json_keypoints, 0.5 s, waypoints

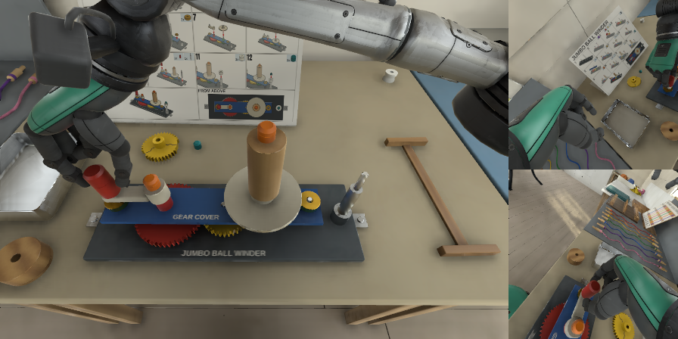R 389 188 117, -19 2 -98, -1 100 3, 19, tips 14 24 124, 15 70 125, 6 46 65, -10 42 57, -22 41 52. L 423 443 305, -4 -9 -99, -90 43 0, 15, tips 15 -26 124, 15 -68 126, 6 -44 74, -10 -40 66, -21 -39 60. Base. Head 0 34. Camera 219 0 355, 61 0 -79, 0 -100 0
{"right": {"points": [411.9, 185.0, 234.4, 389.5, 168.6, 116.0, 389.1, 207.1, 117.1], "thumb": [14.4, 24.0, 124.2], "index": [15.1, 69.5, 125.4], "middle": [6.5, 45.6, 64.7], "ring": [-9.9, 42.1, 56.6], "little": [-22.1, 41.1, 51.5]}, "left": {"points": [427.5, 453.7, 423.9, 406.7, 450.3, 304.5, 438.3, 435.1, 304.6], "thumb": [14.9, -25.7, 124.5], "index": [15.4, -67.6, 125.7], "middle": [6.5, -43.8, 73.7], "ring": [-9.6, -40.1, 65.8], "little": [-21.4, -38.9, 59.8]}, "base": [0.0, 0.0, 0.000], "head": [0.001, 0.601]}

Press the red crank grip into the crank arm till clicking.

{"right": {"points": [412.4, 186.0, 249.5, 389.9, 169.3, 131.1, 389.6, 208.5, 132.2], "thumb": [14.6, 22.4, 124.2], "index": [15.2, 70.5, 125.4], "middle": [6.5, 43.1, 73.6], "ring": [-9.8, 39.1, 64.7], "little": [-20.9, 39.5, 58.6]}, "left": {"points": [427.5, 453.7, 423.9, 406.7, 450.3, 304.5, 438.3, 435.0, 304.6], "thumb": [15.0, -25.7, 124.5], "index": [15.0, -67.2, 125.7], "middle": [6.4, -43.9, 73.6], "little": [-21.0, -39.2, 59.1]}, "base": [0.0, 0.1, 0.000]}
